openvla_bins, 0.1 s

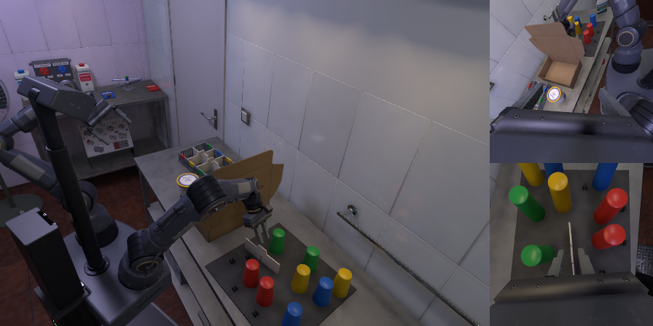R 74 297 1224, 27 93 25, -70 37 -61, 26. L -502 -125 1212, 70 66 26, -54 73 -42, 110. Base. Camera 1982, 6 -82 -57

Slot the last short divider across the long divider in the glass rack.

128 128 128 128 128 128 61 128 128 128 128 128 128 255 128 128 128
